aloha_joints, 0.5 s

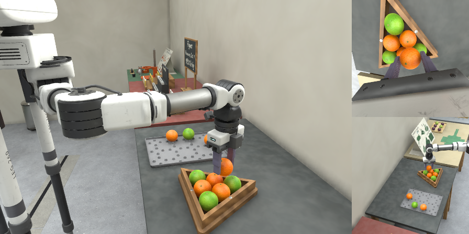R joints 69 96 -92 95 -84 88 -98, 739 -201 918, 0 0 -100, 83 55 0, 52. Torso joints 633. Base. Camera 516 -804 1325, 13 92 -37, 99 -14 -2
[1.209, 1.677, -1.598, 1.655, -1.470, 1.539, -1.714, 0.48, 0.633, 0.000, 0.000, 0.000]

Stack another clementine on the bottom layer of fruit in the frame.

[1.207, 1.649, -1.629, 1.658, -1.502, 1.508, -1.709, 0.63, 0.633, 0.000, 0.000, 0.000]
